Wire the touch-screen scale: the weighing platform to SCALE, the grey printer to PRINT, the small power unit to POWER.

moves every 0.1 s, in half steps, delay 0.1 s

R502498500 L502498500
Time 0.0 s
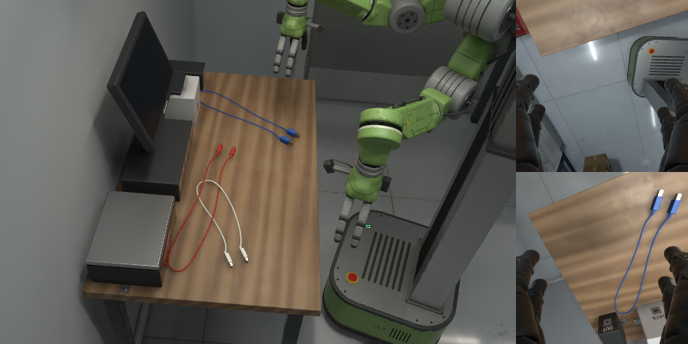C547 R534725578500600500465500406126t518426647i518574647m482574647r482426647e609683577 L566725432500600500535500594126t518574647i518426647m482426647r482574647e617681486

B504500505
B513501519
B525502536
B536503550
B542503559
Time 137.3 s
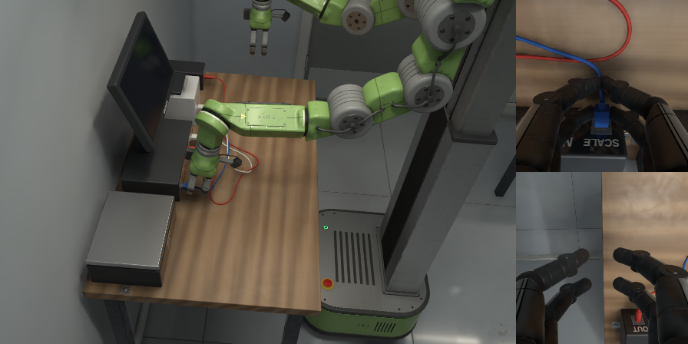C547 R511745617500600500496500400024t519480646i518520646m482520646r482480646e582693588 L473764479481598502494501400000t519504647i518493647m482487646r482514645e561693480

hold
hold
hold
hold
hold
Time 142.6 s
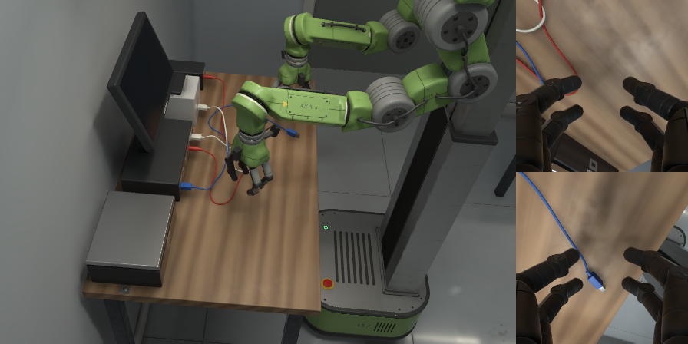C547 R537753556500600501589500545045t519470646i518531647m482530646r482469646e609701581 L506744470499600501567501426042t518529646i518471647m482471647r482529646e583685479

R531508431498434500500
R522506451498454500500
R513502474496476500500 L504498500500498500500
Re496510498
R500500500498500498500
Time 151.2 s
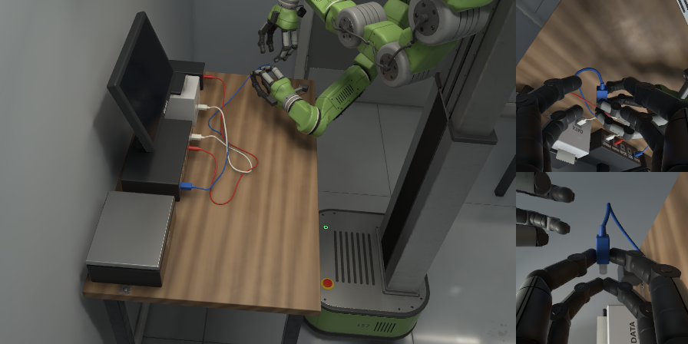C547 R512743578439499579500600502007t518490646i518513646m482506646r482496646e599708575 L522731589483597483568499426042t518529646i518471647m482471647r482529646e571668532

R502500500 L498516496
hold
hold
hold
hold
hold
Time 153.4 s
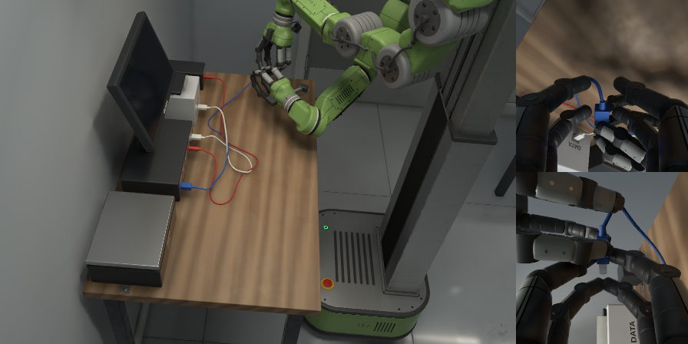C547 R511743578439499579500600502007t518490646i518513646m482506646r482496646e599708575 L520742587484598485567500426021t518518646i518481647m482482647r482520646e569674530

Ri501481492 Lt500496500i500505500m500505500r500496500
Ri501481492 Lt500496500i500505500m500505500r500496500
Ri502481492 Lt500496500i500506500m500502500r500495500
Ri502481492 Lt500496501i500506500m500500499r500501500
R502498498i502481492 Lt500496500i500506499m500500499
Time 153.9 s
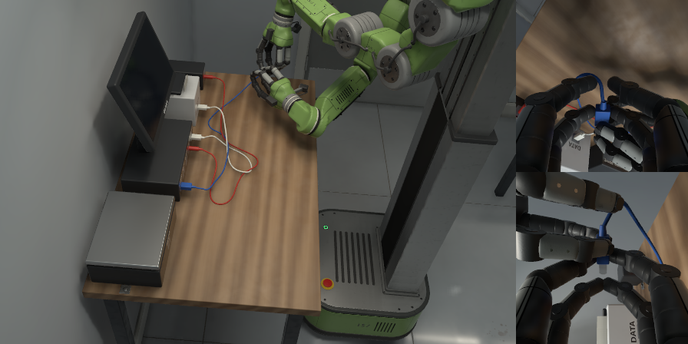C547 R511743578439499579500600502007t518490646i518513646m482506646r482496646e599708575 L520743587484598485567500426008t518512646i518488647m482486647r482516647e569674530

Ri502481491 Lt500495500i500506499r500501499
Ri502481492 Lt500494500i500506500
Ri502481492 Li500506500
Ri502481492 Lt500494499i500507499
Ri502481492 Lt500496499i500505498
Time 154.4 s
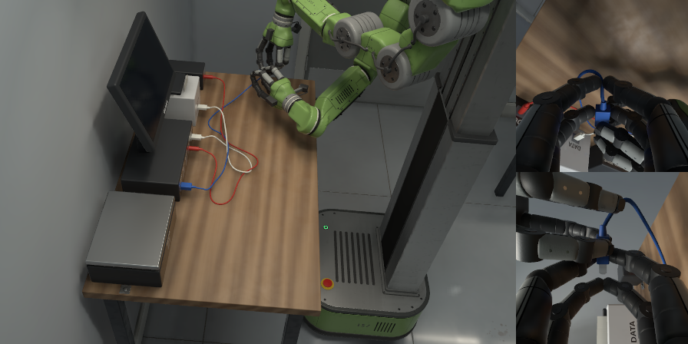C547 R511743578439499579500600502007t518490646i518513646m482506646r482496646e599708575 L520743587484598485567500426000t518508648i518492648m482485647r482517646e569674530

Ri502481492 Lt500487494i500518491m500515495r500485495
Ri502481492 Lt500478487i500531481m500528486r500472487
Ri502481492 Lt500471482i500539472m500536479r500465480
Ri502481492
Ri502481492 Lt500476485i500536475m500534479
Ri502481492
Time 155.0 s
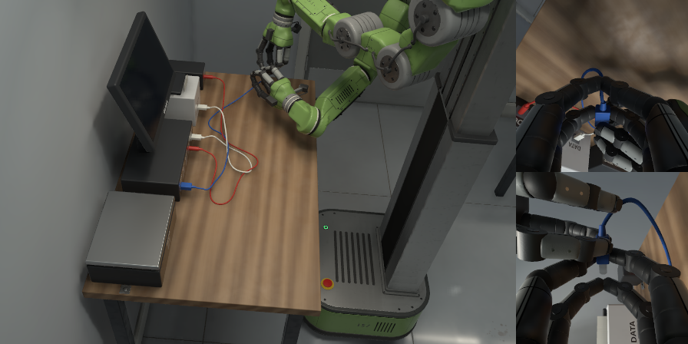C547 R511743578439499579500600502007t518490646i518513646m482506646r482496646e599708575 L520743587484598485567500425000t519503646i518494647m482488646r482514645e569674530

Ri502481492
Ri502481492 Li500537474
Ri502481492
Ri502481492
Rt500512495i502483493m500483492r500516492
Rt500505498i501492497m500492497r500508497
Rt500499500i500500501m500501500r500499500
Ri500501500
Rt500499500i500502500m500501500r500499500
Rt500498499i500502499m500502499r500498499
Rt500496500i500504500m500503500r500497500
Rt500491500i500508500m500511500r500487500
Rt500494501r500487501
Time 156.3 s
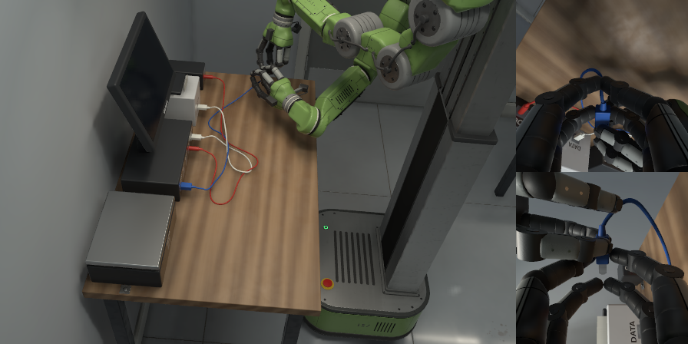C547 R511743578439499579500600502015t518486646i518516646m482510646r482493646e599708575 L520743587484598485567500425000t519503646i518494647m482488646r482514645e569674530

Ri500503500m500508500
Ri500499500
Rr500498500
hold
R504498492
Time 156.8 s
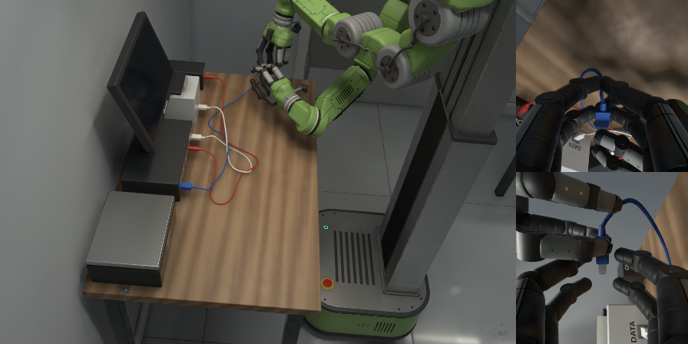C547 R511743578439499579500600502025t518480647i518521646m482520646r482480647e599708575 L520743587484598485567500426000t519503646i518494647m482488646r482514645e569674530

R509498482
R519500465 L487498486
R532500445 L465498469
R548502452498504498500 L446500444
R565504474494508496500t501501499 L429502417500502502500
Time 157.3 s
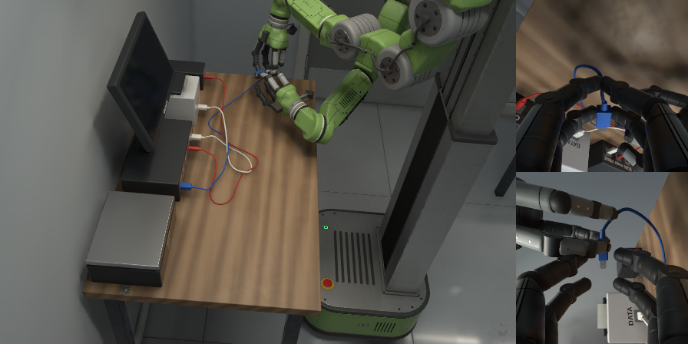C547 R516743569439499579500600501026t516478648i518520646m482520646r482480647e598708573 L516743583484598486567500426000t518503646i518494647m482491645r482518646e568675529

R569508533490514494500 L422504385498510502500m500527483
R498500504500500500500t512503498 L506500502500502500500
R455484466502492508500t503500499
Rt501500500r500497501 L512500506502502498500m500530482
Rt500498501
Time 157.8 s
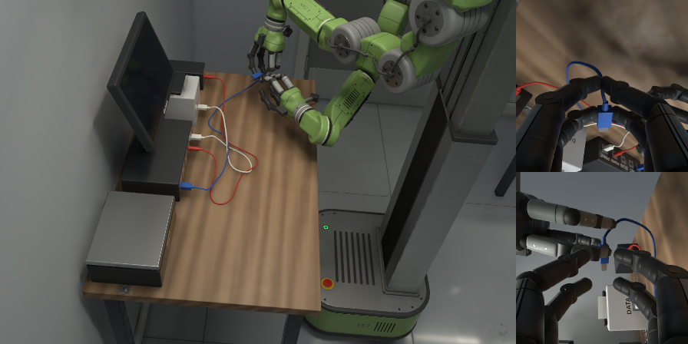C547 R518742565439502579501600498023t519481645i518520646m482520646r482480646e598708571 L513743581483598486570502428000t518503646i518494647m482490645r482517646e568676526

Rt500497502 Lm500531481
hold
Rt500496502
L502500498
L492498500
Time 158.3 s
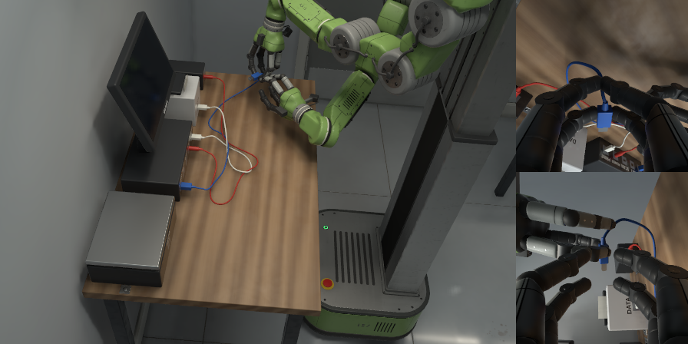C547 R518742565439502579501600498023t518481646i518520646m482520646r482479647e598708571 L513743581484598487569501428000t518503646i518494647m482490645r482516646e567676526

Rt500496501 L480494501
R502500500 L464488505
Rt500501499 L454486504500502500500
L446488494500506500500
L445488478500508500500
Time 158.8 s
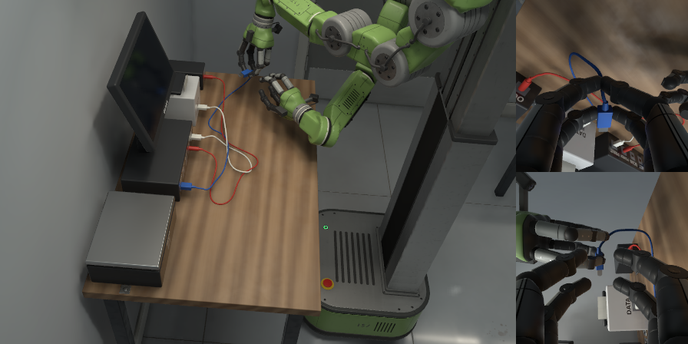C547 R518742565439502579501600498026t518478647i518520646m482520646r482479647e598708571 L504741581484598486568501427000t518503646i518494647m482490645r482517646e562672529

R502498498t500501500 L446490456500512500500
L450494436498516500500
L459502414498516500500
L470508399498514500500
L484512385500516502500
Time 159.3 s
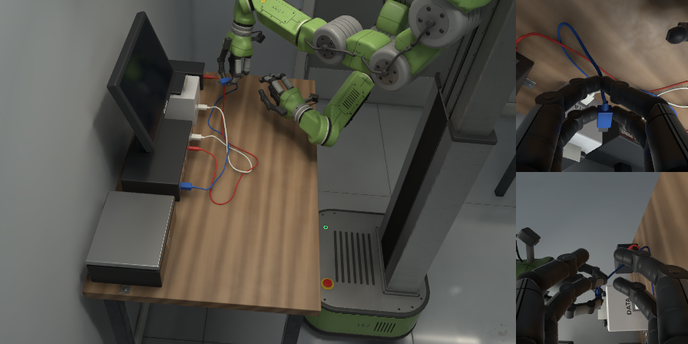C547 R518742565439502579501600498025t518479647i518520646m482520646r482479647e598708571 L490740565484598487558499419000t518503646i518494647m482490645r482517646e556673522

L495514376500518506500
L499514374498518506500
Re500498498 L499512374498520506500e547548428
L499512374498520506500
L499514374496520506500
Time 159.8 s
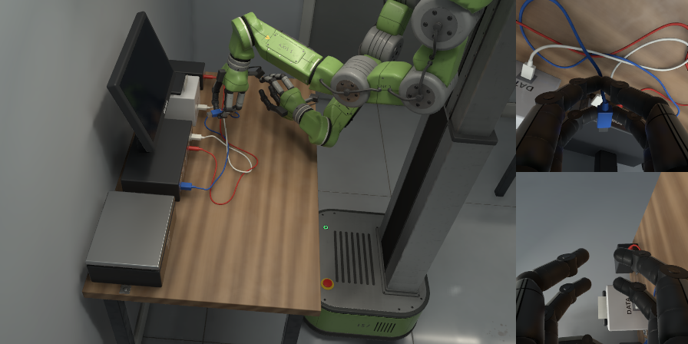C547 R518742565439502579501600498025t518479647i518520646m482520646r482479647e598708571 L487744531477597491543502410000t518503646i518494647m482490645r482517646e567686500

L496512376496520508500
L498512376496520508500
L498512376496520508500
L498512376496520508500
L499512374496520508500
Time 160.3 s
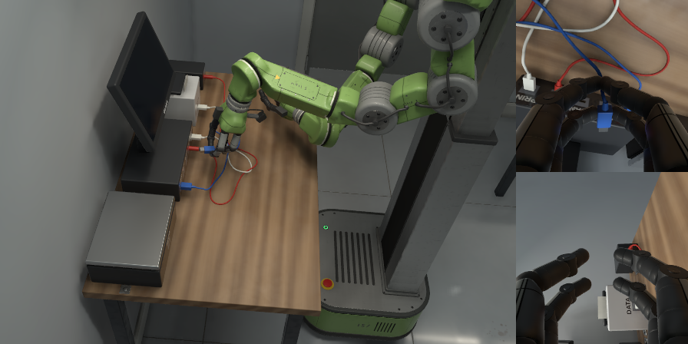C547 R518742565439502579501600498025t518479647i518520646m482520646r482479647e598708571 L486747496469595494524502403000t518503646i518494647m482490645r482517646e579694486

L498512376496520508500
L496512376494518508500
L496512376494518508500
L498514376494520508500
L498520378494518508500
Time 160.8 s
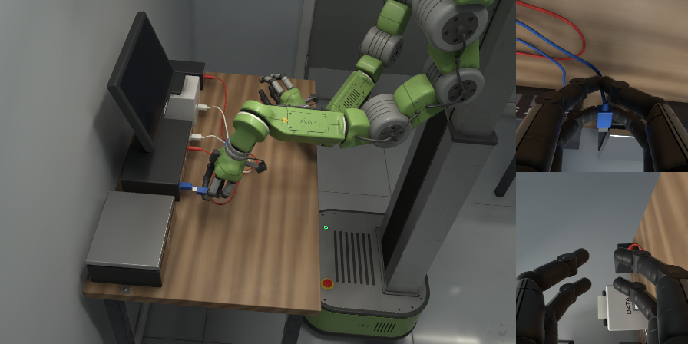C547 R518742565439502579501600498025t518479647i518520646m482520646r482479647e598708571 L484750465463593498507501400000t519503646i518494647m482490645r482517646e584697478

L498540386494514508500
L498558400496512506500
L499558426496508504500
L498546452
L501526478
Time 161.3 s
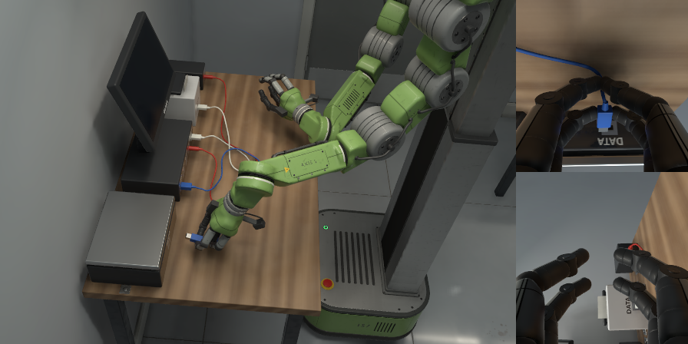C547 R518742564439502579501600498025t518479647i518520646m482520646r482479647e598708571 L483764435457590500494497400000t519503646i518494647m482490645r482517646e578700471

hold
hold
hold
L500500502
hold
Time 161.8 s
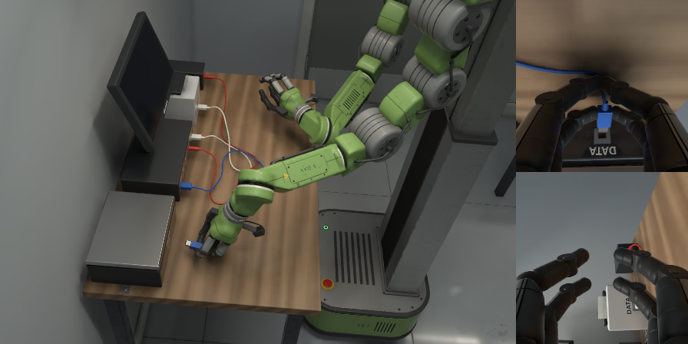C547 R518742565439502579501600498025t518479647i518520646m482520646r482479647e598708571 L483766433457590499494496400000t518503646i518494647m482490645r482517646e577700470

L498498502500500496500
L492496504498498492500
L482494505497496484500
L474492505497494476500
L470490505497494476500
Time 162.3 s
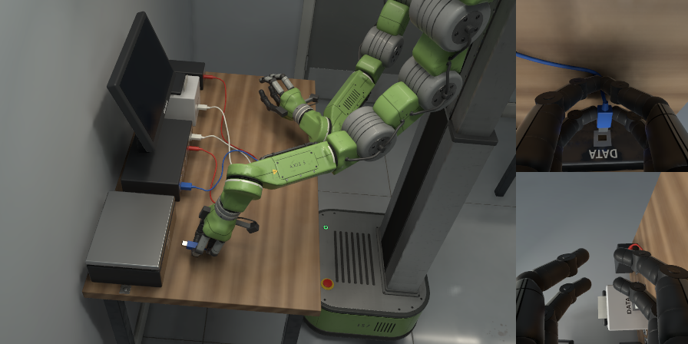C547 R518742564439502579501600499025t518479647i518520646m482520646r482479647e598708571 L480765433466594497496496400000t519503646i518494647m482490645r482517646e573698468

L470490505497496480500
L476492505498498488500
L482494503
L488494502
L492494502
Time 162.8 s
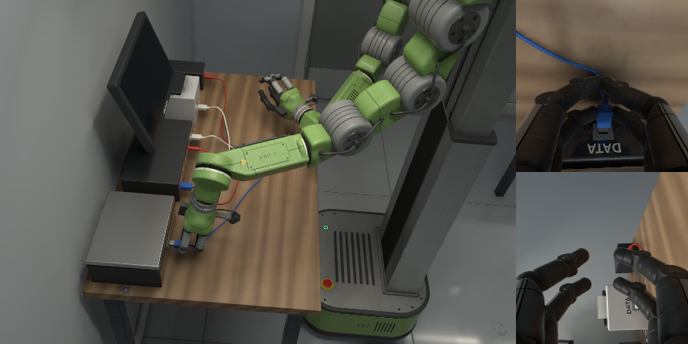C547 R518742564439502579501600499025t518479647i518520646m482520646r482479647e598708571 L473764434478597495498494400000t519503646i518494647m482490645r482517646e559692465

L494496502
hold
hold
hold
hold
L492496504498498498500
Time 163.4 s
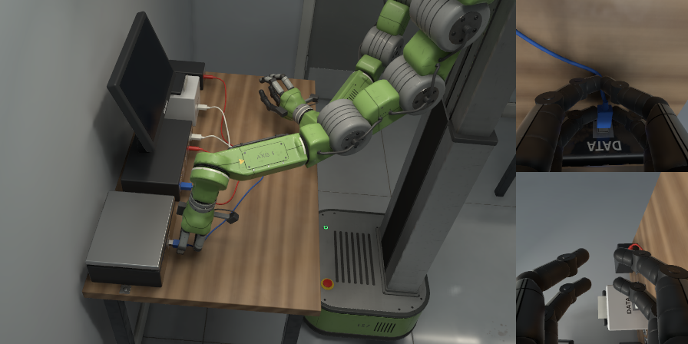C547 R518742564439502579501600499025t518479647i518520646m482520646r482479647e598708571 L472764434478598495498494400000t519503646i518494647m482490645r482517646e557691465

L488494504498498496500
L484492503498498496500
L486496503498498496500
L482494503498500498500
L480492503498500498500
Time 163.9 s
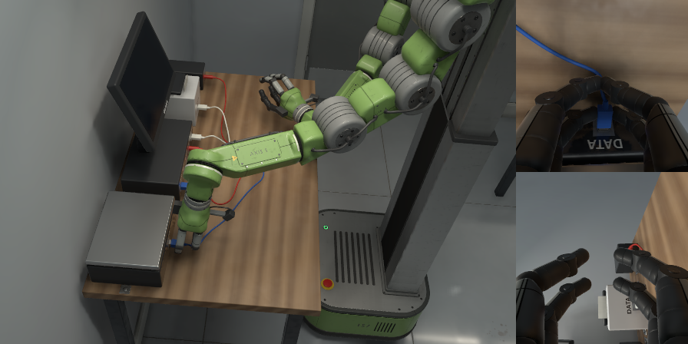C547 R518742564439502579501600498025t518479647i518520646m482520646r482479647e598708571 L471764434483598493499493400000t519503646i518494647m482490645r482517646e553689465

hold
L486496501
hold
hold
L494496502498500496500
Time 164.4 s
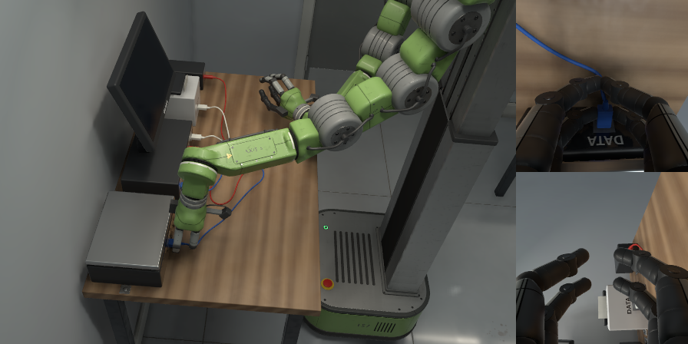C547 R518742564439502579501600498025t518479647i518520646m482520646r482479647e598708571 L470763434484598492499492400000t519503646i518494647m482490645r482517646e551688464

L496498502498500490500
L498498502
L500498502
L500500502
hold
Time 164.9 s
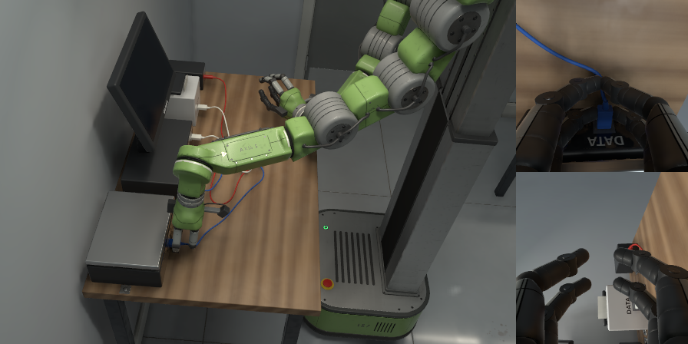C547 R518742565439502579501600498025t518479647i518520646m482520646r482479647e598708571 L470763434489599492499491400000t519503646i518494647m482490645r482517646e549686464

hold
L500500502
hold
L502500502
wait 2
L500500502t500480487i500533477m500527484r500468483
L498500502t500497495i500512490m500510494r500484493
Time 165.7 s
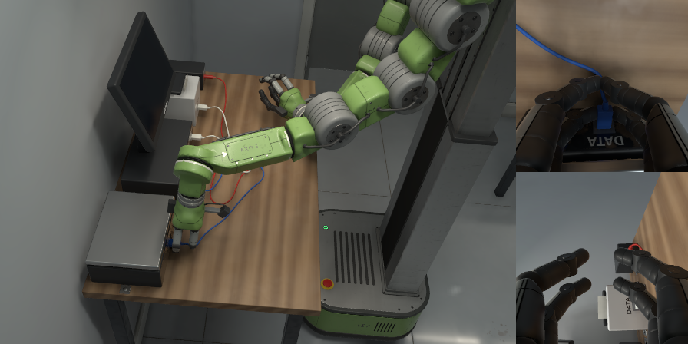C547 R518742564439502579501600499025t518479647i518520646m482520646r482479647e598708571 L470763434488599492499492400000t519503646i518494647m482490645r482517646e549686464

Lt500518500i500487498m500489501r500504500
Lt500524501i500477500m500481502r500512501
Li500475502m500480502r500514501
Lt500511501i500485502m500487502
Lm500496500r500504500
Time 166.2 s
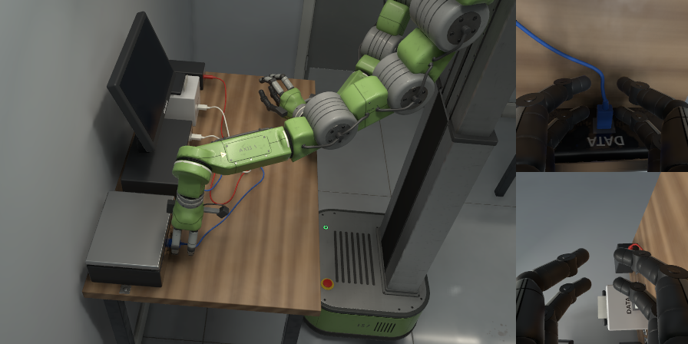C547 R518742564439502579501600499025t518479647i518520646m482520646r482479647e598708571 L469764434489599492499492400033t519526647i518477646m482475646r482526647e549686464

Li500499500
Lm500501500r500499500
L502496500
L502484500
L504468502
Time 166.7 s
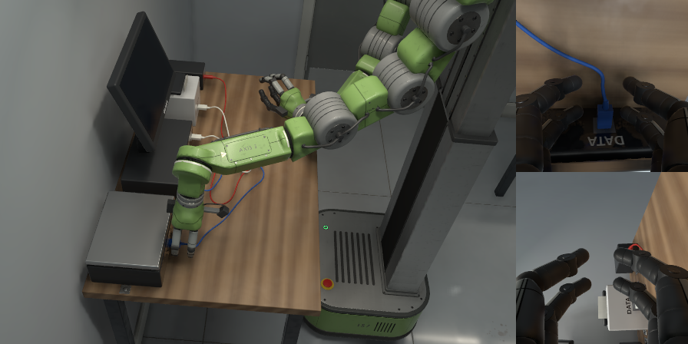C547 R518742564439502579501600499025t518479647i518520646m482520646r482479647e598708571 L470763434489599492499492400042t519529647i518471647m482471647r482529647e549686464

L506460502
L508460502
L514456503
L518452501
L514470501
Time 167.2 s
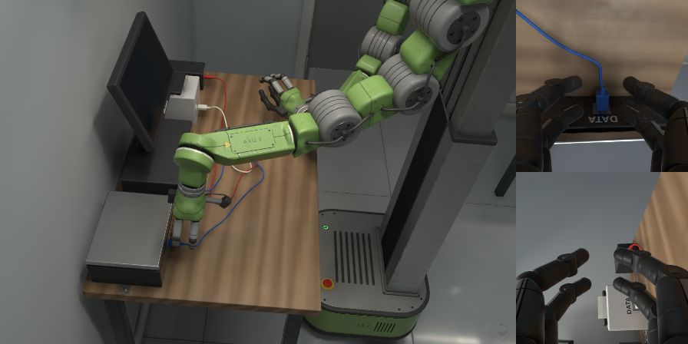C547 R518742564439502579501600499025t518479647i518520646m482520646r482479647e598708571 L471753434488599492499491400042t519529647i518471647m482471647r482529647e552685465

hold
hold
hold
L502498502
hold
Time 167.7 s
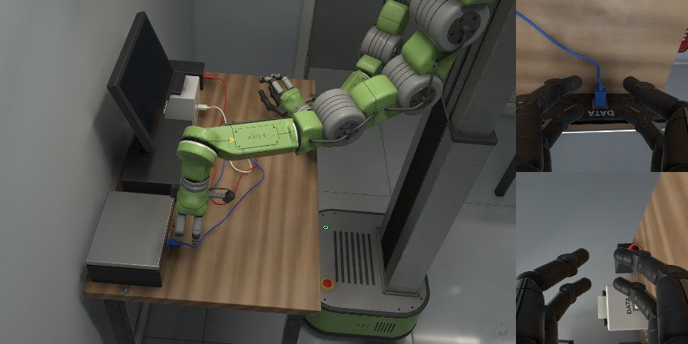C547 R518742564439502579501600499025t518479647i518520646m482520646r482479647e598708571 L473750434489599492499492400042t519529647i518471647m482471647r482529647e553685465

L504496504
L504496506
hold
hold
hold
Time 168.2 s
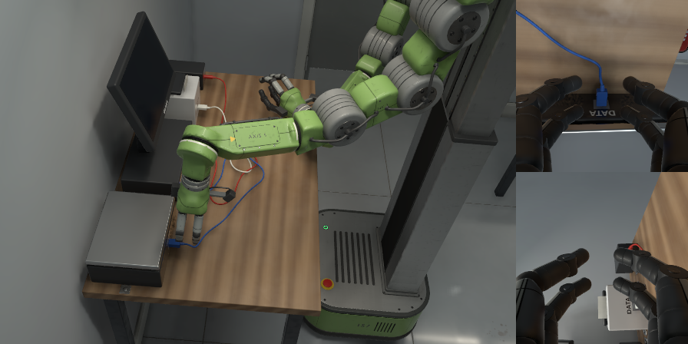C547 R518742564439502579501600499025t518479647i518520646m482520646r482479647e598708571 L473750435489599492499492400042t519529647i518471647m482471647r482529647e553685465

L518494503500500498500t500504500i500496500m500496500r500504500
L538488503502500496500t500509500i500491500m500491500r500509500
L558484502504500494500
L574480503506502494500
L580478503506502492500
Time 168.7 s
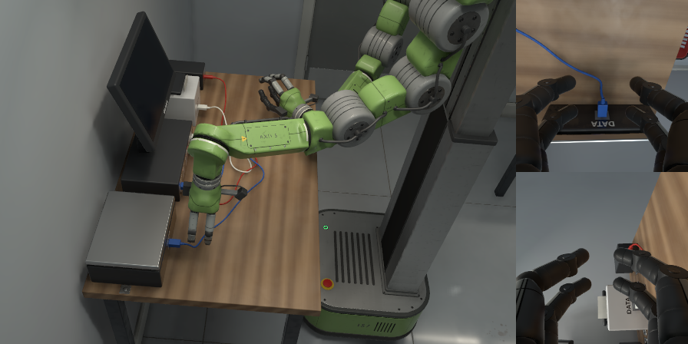C547 R518742564439502579501600499025t518479647i518520646m482520646r482479647e598708571 L482747435492599494498494400057t519537647i518464647m482464647r482537647e558686466

L580478503504502492500
L580480503504502490500
L578480503506502490500e544502510
L564482502506502492500e534504507
L546488502504502494500
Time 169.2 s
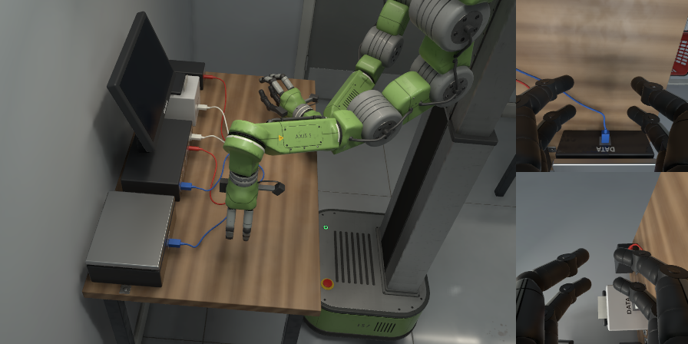C547 R518742564439502579501600499025t518479647i518520646m482520646r482479647e598708571 L504742435498600499496499400059t519538647i518462647m482462647r482538647e573687469

L524494501
hold
hold
hold
hold
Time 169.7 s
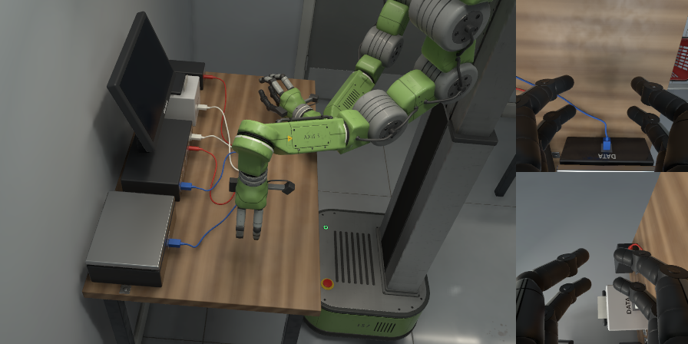C547 R518742564439502579501600499025t518479647i518520646m482520646r482479647e598708571 L508741435500600500495500400059t519538647i518462647m482462647r482538647e576688470

hold
hold
hold
hold
hold
